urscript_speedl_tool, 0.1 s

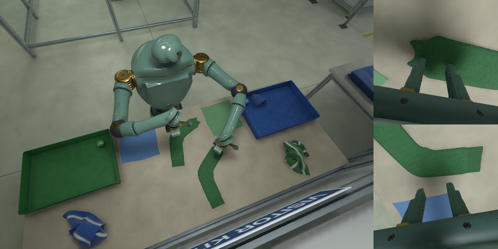R -36 911 402, 0 100 0, 26 0 -97, 37. L 246 1058 359, -1 100 0, -55 0 -84, 36. Base. Camera 1094, 4 89 46, 100 -4 0

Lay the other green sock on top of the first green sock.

speedl(in_tool([0.000, 0.000, 0.000, 0.00, 0.00, 0.00]), a=5) # right
rq_move(169) # right
speedl(in_tool([0.006, -0.001, 0.047, 0.00, 0.00, 0.00]), a=5) # left
rq_move(176) # left
set_base([0.000, 0.000, 0.00])
